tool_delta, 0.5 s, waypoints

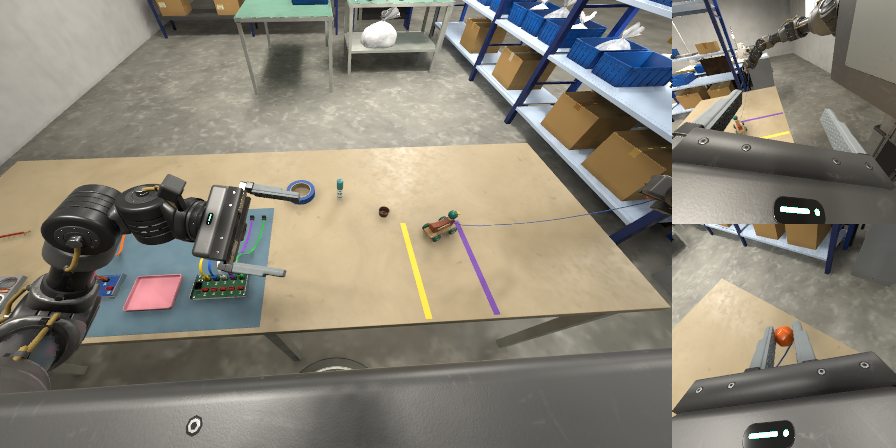R 841 459 433, 54 60 60, 74 1 -67, 24. L -79 306 206, 99 7 -12, -14 35 -93, 110. Base. Head -3 54. Camera 707, 0 81 59, 100 0 0

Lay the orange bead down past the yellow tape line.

R339506586500495499476 L500500500 B500500500
